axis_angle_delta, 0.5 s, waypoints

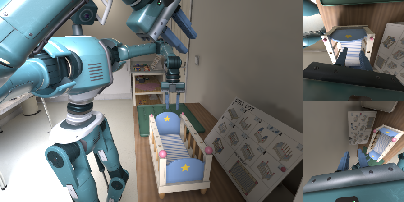R 480 -264 1343, 53 59 -61, -43 -43 -79, 26. L 411 120 1031, 4 -15 -99, 99 10 2, 37. Base. Camera 504 -654 1352, -23 91 -35, 97 25 0

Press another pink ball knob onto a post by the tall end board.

right position: 0.0 0.0 0.0; rotation: -0.88 0.23 -0.41 0.1
left position: -0.6 14.8 -9.2; rotation: 0.52 0.06 -0.85 11.2
base: 0.0 0.0 0.0
